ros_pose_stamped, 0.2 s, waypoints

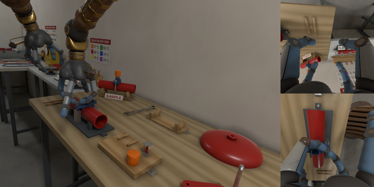R 490 41 976, 0 0 -100, -74 67 0, 13, tips 0 -16 162, 143 0 160, 0 17 163, -145 0 159. L 499 406 1087, 39 15 -91, -70 69 -19, 110, tips 0 65 179, 64 0 179, 0 -65 179, -65 0 178. Base. Camera 199 -593 1238, 69 67 -29, 71 -69 9
right_pose: {position: {x: 0.4895, y: 0.0409, z: 0.9758}, orientation: {x: 0.406, y: -0.914, z: 0.002, w: 0.002}}
right_gripper: {position: 0.0129}
right_thumb: {thumb_x: 0.0000, thumb_y: -0.0159, thumb_z: 0.1624}
right_index: {index_x: 0.1435, index_y: 0.0001, index_z: 0.1595}
right_middle: {middle_x: 0.0003, middle_y: 0.0166, middle_z: 0.1627}
right_ring: {ring_x: -0.1447, ring_y: 0.0000, ring_z: 0.1589}
left_pose: {position: {x: 0.4995, y: 0.4056, z: 1.0866}, orientation: {x: -0.395, y: 0.893, z: -0.012, w: 0.215}}
left_gripper: {position: 0.1096}
left_thumb: {thumb_x: 0.0000, thumb_y: 0.0646, thumb_z: 0.1788}
left_index: {index_x: 0.0644, index_y: 0.0002, index_z: 0.1786}
left_middle: {middle_x: 0.0000, middle_y: -0.0646, middle_z: 0.1786}
left_ring: {ring_x: -0.0646, ring_y: 0.0003, ring_z: 0.1785}
base: {forward: 0.0000, left: 0.0000, turn_left: 0.000}

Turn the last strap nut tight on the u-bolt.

right_pose: {position: {x: 0.4896, y: 0.0414, z: 0.9751}, orientation: {x: 0.298, y: -0.955, z: 0.001, w: 0.003}}
right_gripper: {position: 0.0000}
right_thumb: {thumb_x: 0.0000, thumb_y: -0.0132, thumb_z: 0.1609}
right_index: {index_x: 0.1356, index_y: 0.0001, index_z: 0.1655}
right_middle: {middle_x: 0.0003, middle_y: 0.0106, middle_z: 0.1592}
right_ring: {ring_x: -0.1371, ring_y: 0.0000, ring_z: 0.1654}
left_gripper: {position: 0.1102}
left_thumb: {thumb_x: 0.0000, thumb_y: 0.0644, thumb_z: 0.1787}
left_index: {index_x: 0.0645, index_y: 0.0002, index_z: 0.1786}
left_middle: {middle_x: 0.0000, middle_y: -0.0649, middle_z: 0.1786}
left_ring: {ring_x: -0.0649, ring_y: 0.0003, ring_z: 0.1785}
base: {forward: -0.0001, left: 0.0000, turn_left: 0.000}
